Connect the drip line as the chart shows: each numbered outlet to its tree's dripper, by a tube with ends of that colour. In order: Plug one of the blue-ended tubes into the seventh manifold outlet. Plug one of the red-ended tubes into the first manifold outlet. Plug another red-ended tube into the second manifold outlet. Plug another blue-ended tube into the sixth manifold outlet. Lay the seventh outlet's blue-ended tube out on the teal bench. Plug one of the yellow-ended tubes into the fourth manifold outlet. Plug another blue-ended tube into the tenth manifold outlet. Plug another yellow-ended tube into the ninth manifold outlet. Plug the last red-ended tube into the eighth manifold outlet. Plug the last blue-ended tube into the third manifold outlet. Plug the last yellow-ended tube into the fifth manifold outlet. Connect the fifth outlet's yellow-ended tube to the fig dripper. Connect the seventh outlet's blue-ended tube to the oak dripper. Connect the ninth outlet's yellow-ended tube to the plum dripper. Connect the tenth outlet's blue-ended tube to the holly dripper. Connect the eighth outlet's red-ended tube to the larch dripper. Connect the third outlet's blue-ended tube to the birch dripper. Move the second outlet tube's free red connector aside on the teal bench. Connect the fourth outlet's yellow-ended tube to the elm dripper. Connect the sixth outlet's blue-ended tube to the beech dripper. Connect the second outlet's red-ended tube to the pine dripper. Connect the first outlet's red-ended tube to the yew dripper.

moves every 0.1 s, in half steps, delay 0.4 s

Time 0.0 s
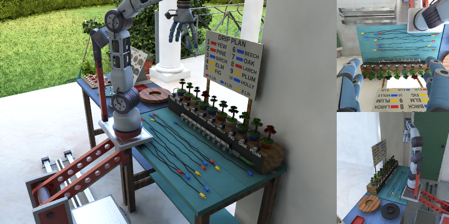C527 R515574570500600501448499585126t518426647i518574647m482574647r482426647e439554604

hold
B500499502
B500497507
B500495513
B500492520
B500489527
B499485534
B499482540
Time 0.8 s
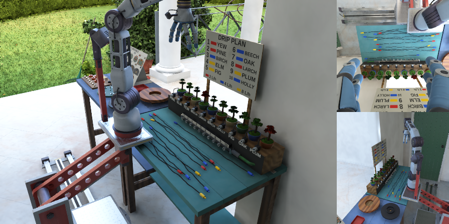C527 R515574571499600501447499585126t518426647i518574647m482574647r482426647e439554604

B499479546
B497477551
B495474557
B494470562
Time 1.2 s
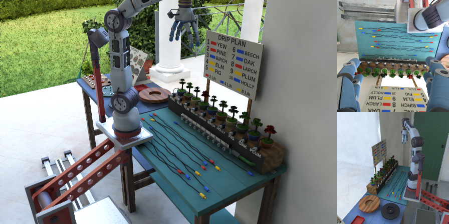C527 R517574578499600501440499580126t518426647i518574647m482574647r482426647e438554605

B493467567
B490464571
B487463575
B484461578
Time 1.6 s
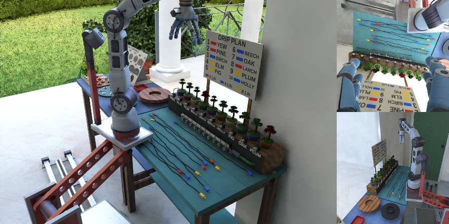C527 R518574590499600500428499569126t518426647i518574647m482574647r482426647e436554604

B481460580
B477459583
B474459585
B472460586
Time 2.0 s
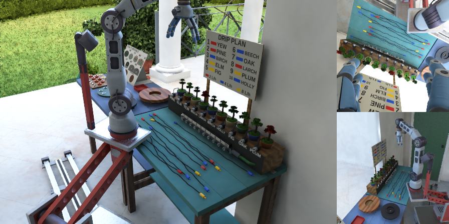C527 R516574603499600500415499552126t518426647i518574647m482574647r482426647e433554600

B469461586
B466464586
B463466586
B462469585
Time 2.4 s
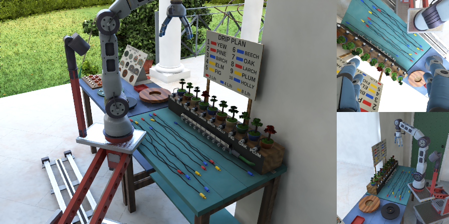C527 R507574613499600500405499530126t518426647i518574647m482574647r482426647e428554591

B462472584
B462476582
B463480579
B464483576
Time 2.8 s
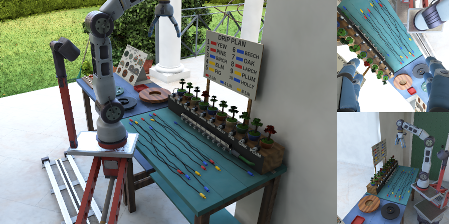C527 R492574617499600500400499505126t518426647i518574647m482574647r482426647e421554576

B465486572
B467489568
B470491564
B473494559
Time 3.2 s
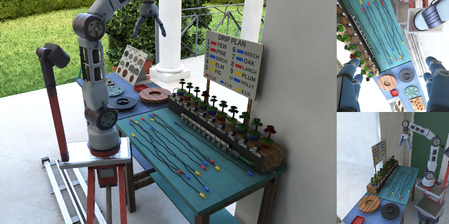C527 R473574615499600500402499481126t518426647i518574647m482574647r482426647e414554558

B475496553
B479497548
B482498542
B485499536
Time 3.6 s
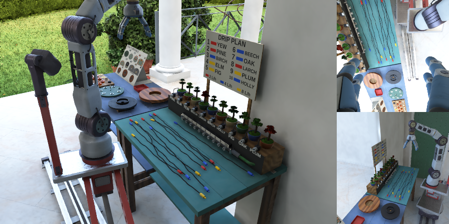C527 R454574609499600499408499462126t518426647i518574647m482574647r482426647e409554541

B487500529
B490500523
B494500516
B497500509
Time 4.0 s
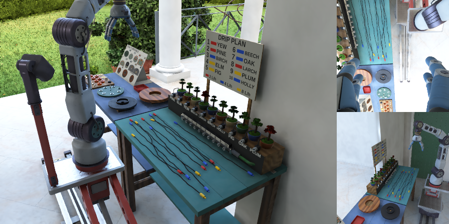C527 R440574603500600499414499449126t518426647i518574647m482574647r482426647e404554529

hold
hold
hold
hold
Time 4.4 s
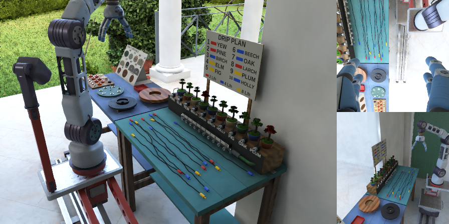C527 R434574599499600499417499444126t518426647i518574647m482574647r482426647e402554522

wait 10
R506502501500504500500t500503500i500498500m500498500r500502500
R512506503500510500500t500506500i500494500m500494500r500506500
R523512511501518502500t500509500i500491500m500491500r500509500
R532518513503526500500t500510500i500490500m500490500r500510500
R541522515504532502500t500509500i500490500m500490500r500510500
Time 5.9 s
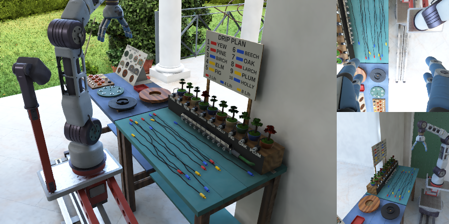C527 R434574599499600499417499444126t518426647i518574647m482574647r482426647e402554522

R545524514504534502500t500507500i500489500m500489500r500511500
R549530516506536501500t500505500i500489500m500489500r500511500
R548532514506536501500t500505500i500489500m500489500r500511500
R548536512506536501500t500506499i500489499m500489499r500511499
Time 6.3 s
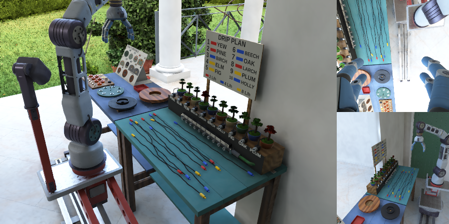C527 R438576601499600500411499455112t518436647i518564647m482564647r482436647e403554524

R551540512507534500500t500507500i500489495m500489495r500511495
R552544509509534498500t500508499i500489490m500489490r500511490
R553548508509536498500t500509498i500490487m500490487r500510487
R555552507509536498500t500509494i500490488m500490488r500510488
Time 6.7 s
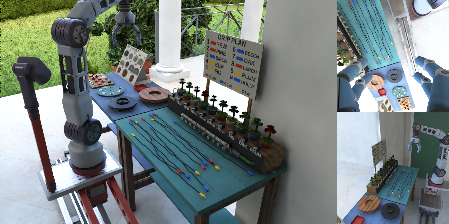C527 R448582604498600504402499479091t518444647i518551647m482551647r482449647e404554526

R556554506509534498500t500509492i500490493m500490493r500510493
R558558505510534497500t500509489i500490497m500490497r500510497
R558562502512534496500t500510489i500490499m500490499r500510499
R559566499511534494500t500509493i500495500m500495500r500505500
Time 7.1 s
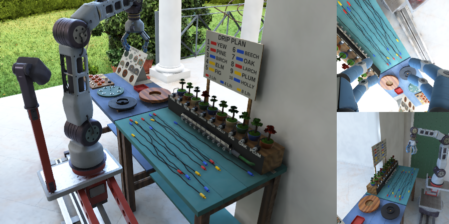C527 R459591606500599510400499505066t518454646i518536638m482536638r482464638e405554527

R562568497512534493500t500508497i500495500m500495500r500505500
R564572495512534493500t500506499i500496500m500496500r500504500
R565574494511534492500t500505500
R566578491513532491500t500506500
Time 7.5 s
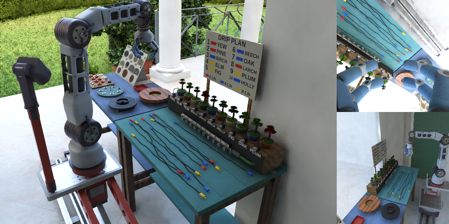C527 R472604607504598517405499530042t518467634i518524631m482524631r482476631e406555527

R565580487512530489500t500505500
R564582485512528489500t500501499i500498499m500498499r500502499
R563582488512528489500t500502499i500494498m500494498r500506498
R561582485511526487500t500502500i500501500m500501500r500499500
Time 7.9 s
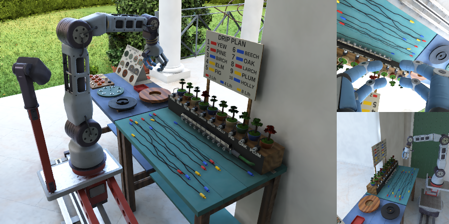C527 R485619607513596523415499553028t518476631i518519631m482519631r482481631e408555528

R560582483511522487500i500502501m500502501r500498501
R560582481512520486500
R559582479509520486500
R555578480508516487500
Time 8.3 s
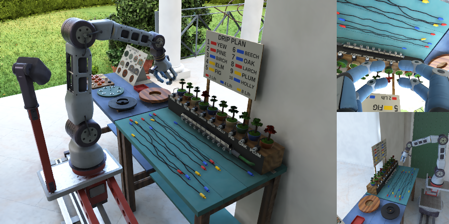C527 R500636604525593527429499570021t518479630i518517630m482517630r482483630e412555530

R547570483508514487500
R535550487506510491500
R521530492502506493500
R509514496
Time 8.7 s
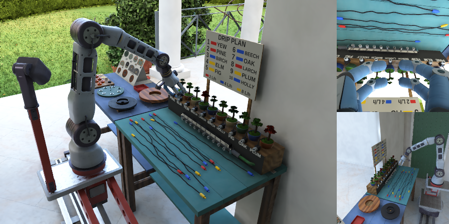C527 R513654600538588528441500581021t518482630i518518631m482518631r482482631e419556535

hold
hold
hold
R499508508500500503500
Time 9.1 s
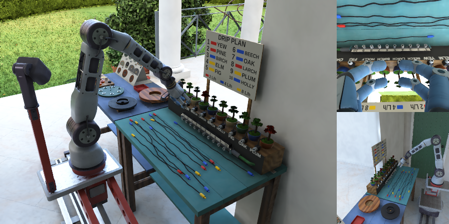C527 R521665597546584529447500585021t518482630i518518631m482518631r482482631e426558538

R497520522498500504500
R491538542494500509500
R487554557492500513500
R485566571491500514500
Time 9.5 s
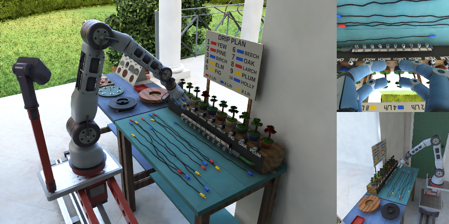C527 R521666597547584528448500585021t518482630i518518631m482518631r482482631e426558538

R483572577490500517500
R482574580490500517500
R482574580490500517500
R482572580490500517500
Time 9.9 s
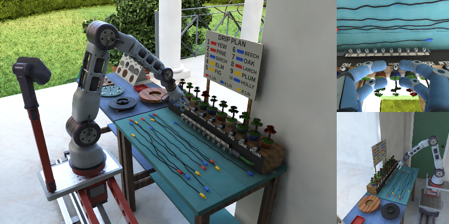C527 R519673604541588525448500585021t518482630i518518631m482518631r482482631e432561545

R484574579489500518500
R483574577489500518500
R483574577490500517500
R483568575492498516500
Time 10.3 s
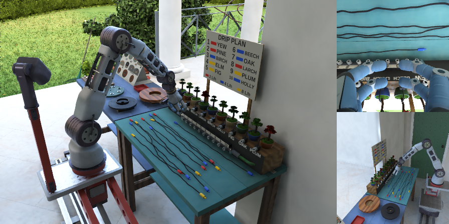C527 R515689621530594518448500585021t518482630i518518631m482518631r482482631e443570561

R484562566493500515500
R490544547496500511500
R494528529496500505500
R498512514
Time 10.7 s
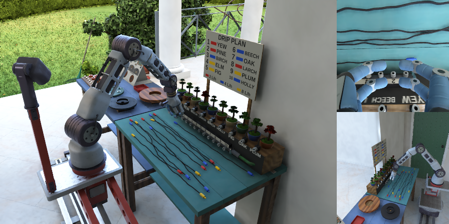C527 R512704637518598510448501586021t518482630i518518631m482518631r482482631e451583577

hold
R500500500501500502500
hold
hold
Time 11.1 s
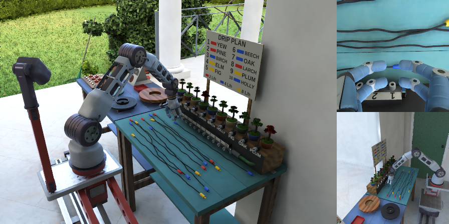C527 R509714648510599506448500585021t518482630i518518631m482518631r482482631e455594588

Rm500494502r500506502
hold
Rm500494502r500506502
Rm500494502r500506502
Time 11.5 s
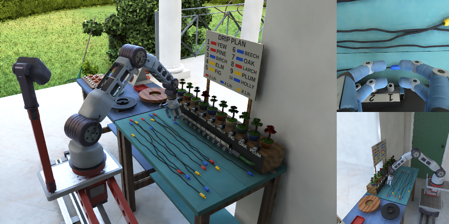C527 R509715649509599506448500585021t518482630i518518631m482518631r482482631e455595588

Rm500494502r500506502
Rm500494502r500506502
Rm500494501r500506501
Rm500496502r500504502
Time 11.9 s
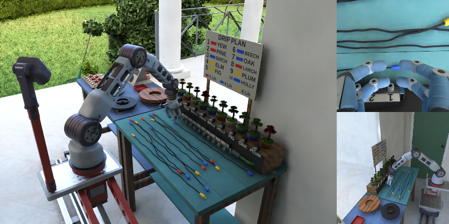C527 R509715649509599506448500585021t518482630i518518631m482513633r482487633e455595588

Rm500498502r500502502
Rm500499503r500501503
Rm500501503r500499503
Rm500501503r500499503
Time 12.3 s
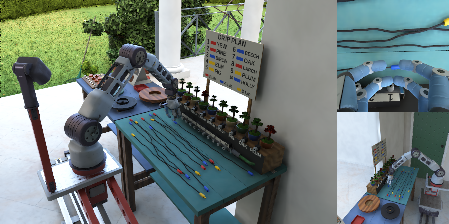C527 R509715649509599506448500585021t518482630i518518631m482507636r482493636e455595588

R503500500m500503503r500497503
R508502504m500503503r500497503
R513508508m500503503r500497503
R518516514m500503503r500497503
R522522516m500504503r500496503
R516524511
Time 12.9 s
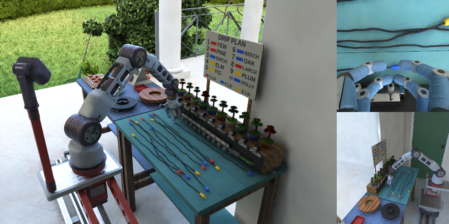C527 R509715649509599506448500585021t518482630i518518631m482509642r482491642e455595588

R505520504
R498512501
hold
R500500500
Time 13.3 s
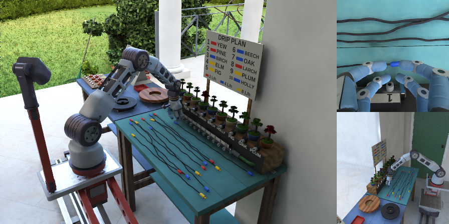C527 R513719651509599506448500585021t518482630i518518631m482513646r482487646e458599590

hold
R500502500
R500510500
R499518498
R487518492
R473514483498500501500
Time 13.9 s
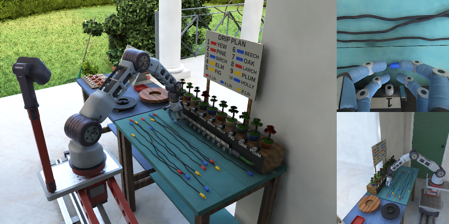C527 R513721652509599506448500585021t518482630i518518631m482514646r482486646e459601591

R459506475
R457502472498500504500
R462498476498500504500
R473500483
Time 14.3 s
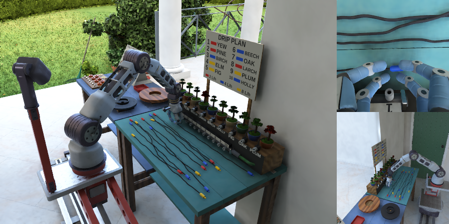C527 R512724651509599506448500585021t518482630i518518631m482514646r482486646e459602592

R484500492498500501500
hold
hold
hold
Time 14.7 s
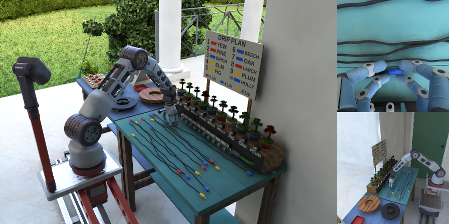C527 R504724646507600504448500586021t518482630i518518631m482514646r482485646e456597590

hold
hold
hold
hold
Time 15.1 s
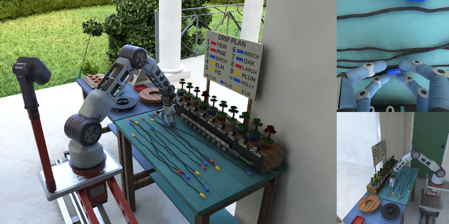C527 R502724645507600504448500586021t518482630i518518631m482514646r482485646e455596590

hold
hold
R500488500t500482506m500523499r500477499
R500474500500498500500t500486501m500524492r500476492
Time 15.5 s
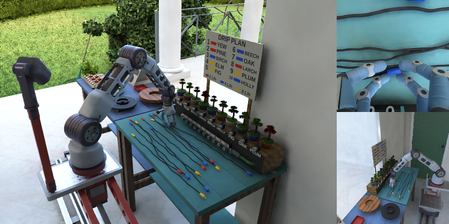C527 R502724645506600504448500586021t518482630i518518631m482514646r482485646e455596590

R502460499501492502500t500493499m500516488r500484488
R503458498501482502500t500504496m500502486r500498486
R504472499502474503500m500494491r500506491
R504492499501468504500m500492495r500509495
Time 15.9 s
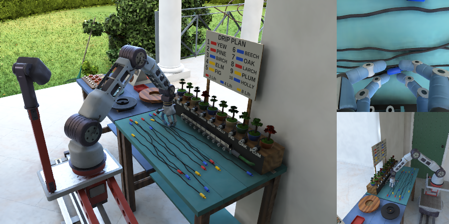C527 R502724645506600504448500586024t518478632i518518631m482518646r482482646e455596590

R506502498501464504500t500501500m500491499r500509499
R506502498501464504500t500504500m500495500r500506500
R506502498501464504500t500506500m500495500r500505500
R506502498501464504500m500495500r500504500
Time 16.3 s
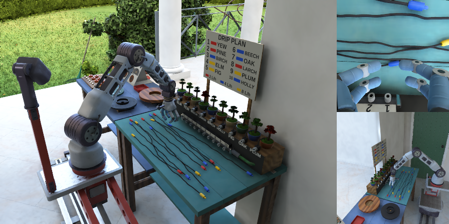C527 R502716645505600506438498579029t518473631i518518631m482530632r482470632e454592586

R506502498501464504500t500504500
R506502498501464504500t500499499i500499499m500499499r500501499
R504502499501464504500t500502499i500495498m500495498r500505498
R506502498501464504500t500501500i500501500m500499500r500501500
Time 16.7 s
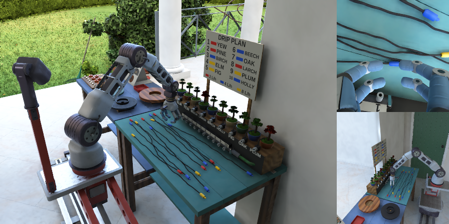C527 R503717644500600507420496560026t518477631i518518631m482523631r482478631e456593586

R504502499501464504500t500501500i500499500m500498500r500502500
R504502499499464506500t500501501i500503501m500502501r500499501
R506502501498464504500
R506502498498464504500
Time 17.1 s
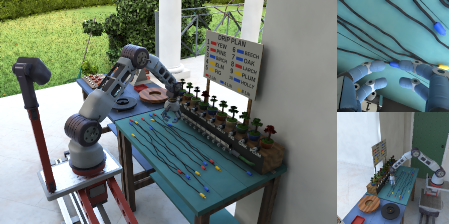C527 R504717644494600507407492536022t518479630i518517630m482519630r482481630e458595586

R506502498498464504500r500499500
R506502498498464504500
R506502501498464504500
R504502499498464504500
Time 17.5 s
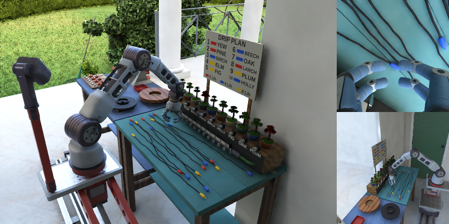C527 R505717644489599504401489510021t518481631i518518630m482518630r482482630e461597587

R504502499496464505500
R506502501495464504500
R506504501497464502500
R504502499497466502500
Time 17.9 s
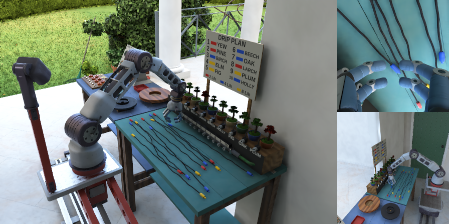C527 R506717643486599500402486484021t518481631i518519630m482519631r482482631e462601588

R504500499497468502500
R503502500497470502500
R503502500497478502500
R503500500498486501500
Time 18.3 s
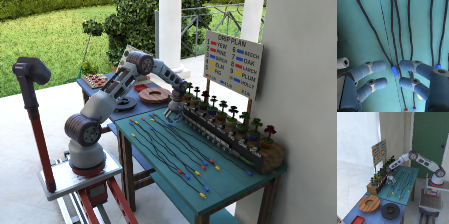C527 R507718643484598493411482459021t518481631i518519630m482519631r482481631e464604590

hold
hold
hold
R497510500
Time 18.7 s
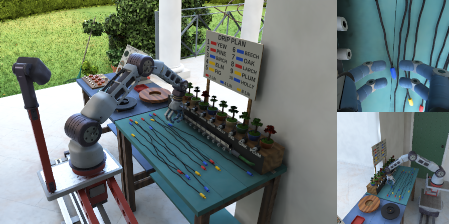C527 R508718643484598488422480441021t518481631i518519630m482519631r482481631e464607592

R494522499
R492536499
R492542499
R493538498500498500500
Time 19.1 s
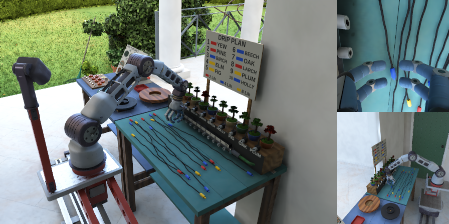C527 R508718643484598487423480439021t518481631i518519630m482519631r482481631e464607592

R494526499
R497514500
hold
hold
